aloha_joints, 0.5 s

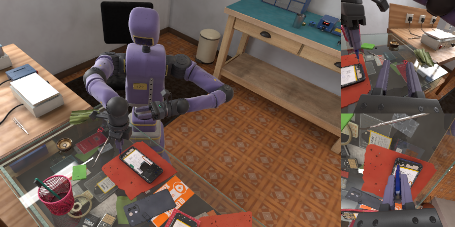R joints 118 12 -100 46 108 -100 -36, 478 -88 88, 0 -1 -100, -94 34 -1, 9. L joints 80 58 -81 131 141 -3 118, 338 -22 103, 26 -97 0, -97 -26 0, 28. Torso joints 283. Camera 1036 -11 788, -71 11 -69, 7 99 9
[1.405, 1.014, -1.422, 2.292, 2.467, -0.050, 2.060, 0.41, 2.056, 0.210, -1.748, 0.802, 1.880, -1.741, -0.632, 0.13, 0.283]

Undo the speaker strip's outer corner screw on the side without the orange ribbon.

[1.403, 1.014, -1.421, 2.292, 2.467, -0.050, 2.059, 0.41, 2.078, 0.210, -1.802, 0.810, 1.925, -1.720, 0.457, 0.01, 0.284]
